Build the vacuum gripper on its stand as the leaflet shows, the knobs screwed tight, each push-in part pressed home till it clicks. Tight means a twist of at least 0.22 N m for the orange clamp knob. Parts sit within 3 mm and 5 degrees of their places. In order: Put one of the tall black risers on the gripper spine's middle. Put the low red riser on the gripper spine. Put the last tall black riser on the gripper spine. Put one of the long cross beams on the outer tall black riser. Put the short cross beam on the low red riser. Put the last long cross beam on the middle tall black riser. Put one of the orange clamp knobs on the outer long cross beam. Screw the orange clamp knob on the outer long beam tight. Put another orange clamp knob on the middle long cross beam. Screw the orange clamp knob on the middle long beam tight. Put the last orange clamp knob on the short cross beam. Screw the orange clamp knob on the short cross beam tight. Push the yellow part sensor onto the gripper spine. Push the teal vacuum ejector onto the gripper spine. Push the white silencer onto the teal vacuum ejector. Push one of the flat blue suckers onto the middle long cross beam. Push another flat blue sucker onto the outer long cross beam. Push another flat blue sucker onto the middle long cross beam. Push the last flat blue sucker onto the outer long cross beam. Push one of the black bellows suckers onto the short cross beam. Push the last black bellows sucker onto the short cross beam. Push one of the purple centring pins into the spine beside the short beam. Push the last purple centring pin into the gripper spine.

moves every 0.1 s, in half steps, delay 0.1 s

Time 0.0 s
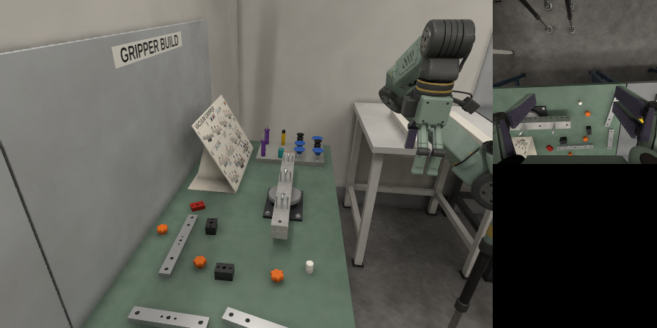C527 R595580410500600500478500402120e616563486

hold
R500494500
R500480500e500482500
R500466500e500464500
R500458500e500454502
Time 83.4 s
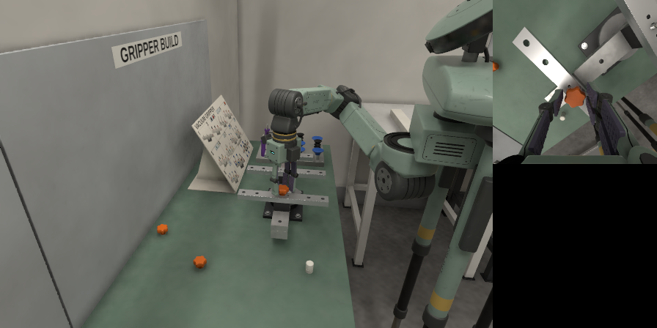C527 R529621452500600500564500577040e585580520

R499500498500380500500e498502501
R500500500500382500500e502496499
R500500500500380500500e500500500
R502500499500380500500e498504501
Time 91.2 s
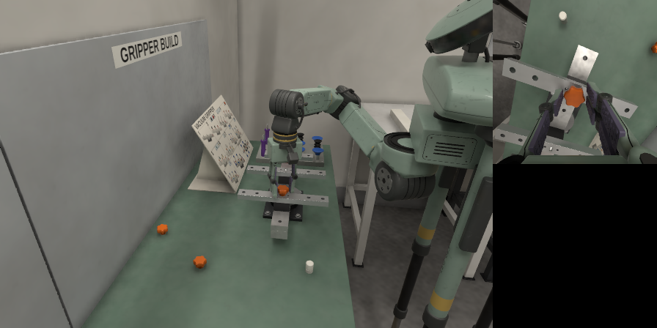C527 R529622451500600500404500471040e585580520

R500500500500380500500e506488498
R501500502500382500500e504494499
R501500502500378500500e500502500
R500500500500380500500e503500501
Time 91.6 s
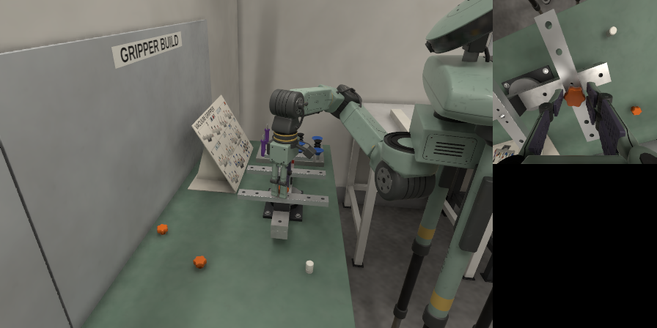C527 R529622452500600500459500409040e585580520

R500500500500380500500e492514503
R501500502500386500485
R500502500500428500500
hold
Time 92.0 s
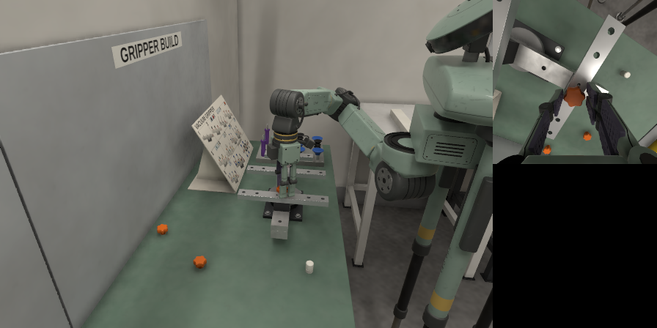C527 R529622452500600500541500409040e583584521

R500502500
R500500500500500500500
hold
hold
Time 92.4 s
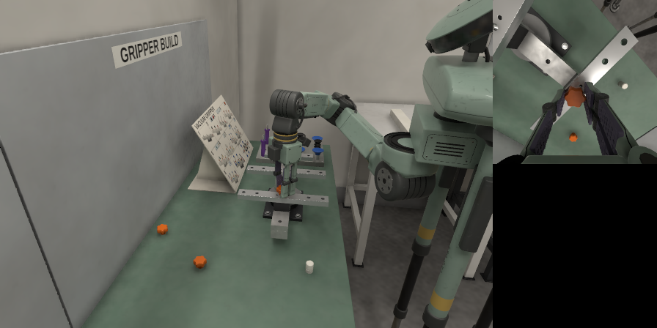C527 R529622452500600500553500415032e582586521

R500500500500500500490
hold
hold
hold
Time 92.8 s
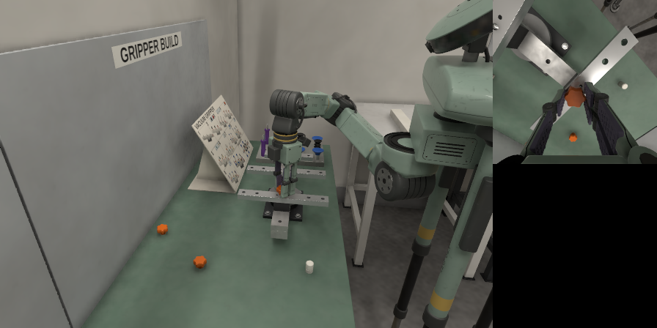C527 R529622452500600500553500415032e582586521

hold
R499500498500550500500e516470496
R499500498500598500500
R499500498500622500500e540428486
R499500498500622500500
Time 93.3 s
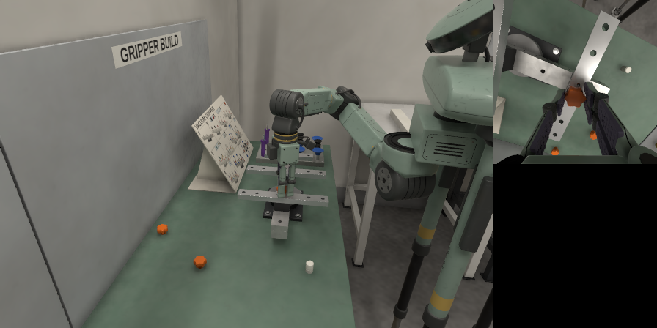C527 R529622452500600500501500400032e587577519

R499500498500622500500e523456487
R499500498500622500500e507484495
R499500498500622500500e497500499
R499500498500622500500e499496498
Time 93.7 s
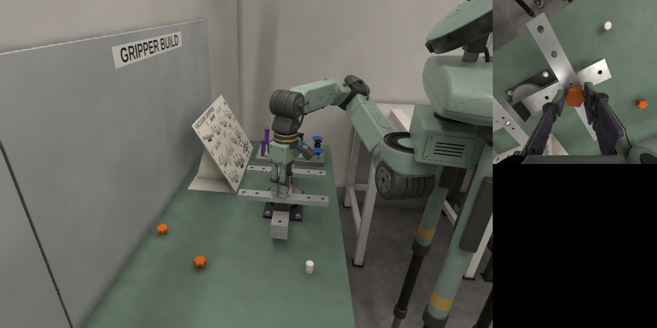C527 R529622452500600500424500435032e590571518

R497500499500622500500e497500499
R497500499500622500500e494506502
R498500501500622500500e496504501
R498500501500622500500e501492497
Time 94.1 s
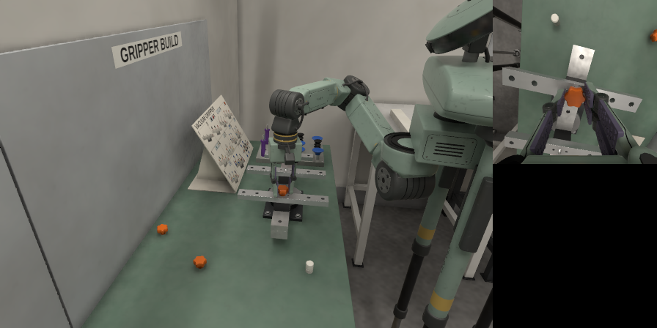C527 R529622451500600500400500505032e589572518

R498500501500622500500e501496497
R498500501500622500500e496506501
R498500501500622500500e496506501
R500500500500624500500e502494499
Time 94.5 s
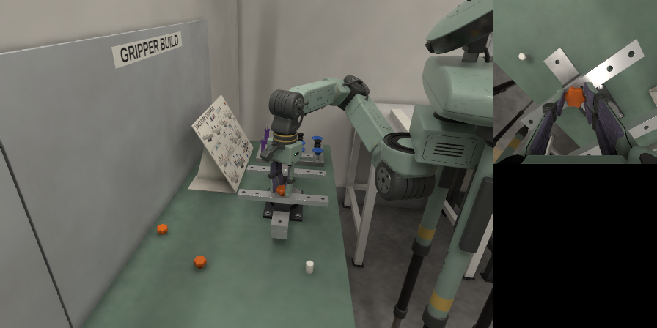C527 R529622452500600500448500585032e589572518

R500500500500626500500e504496501
R500500500500624500500e499506503
R501500502500624500500e499506503
R501500502500624500500e506494500
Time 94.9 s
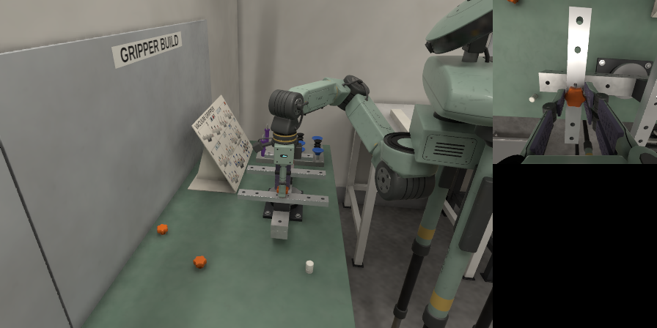C527 R529622452500600500533500595032e589572518

R500500500500624500500e504494499
R500500500500624500500e499506503
R502500499500622500500e499506503
R502498499500614500500e504496499
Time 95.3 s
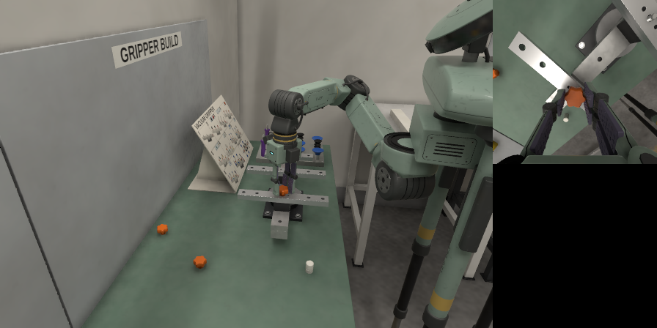C527 R529622452500600500589500545032e590571518

R500498500500574500500
R500498500500530500500
hold
hold
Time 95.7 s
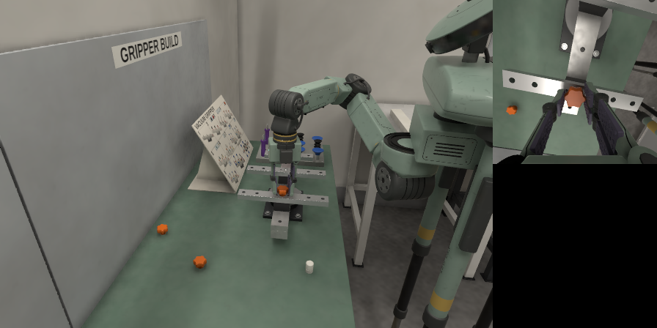C527 R529622452500600500600500503032e591570517

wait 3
R502496499
hold
hold
R502496499500488500510
R500496500500472500508
R500496500500436500500
R499496498500400500500e466558517
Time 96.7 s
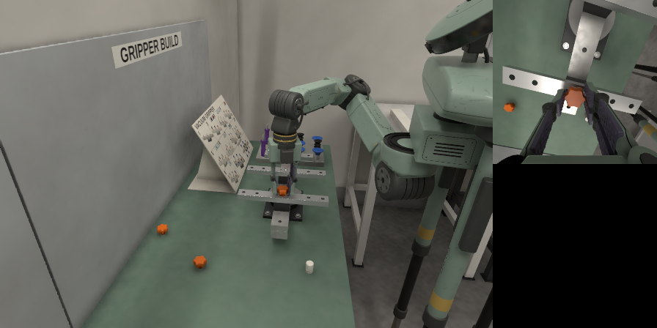C527 R529622452500600500599500517038e589573518

R499500498500384500500e472548512
R499502498500382500500e485524505
R500500500500380500500e494510502
R499500498500380500500e500498500
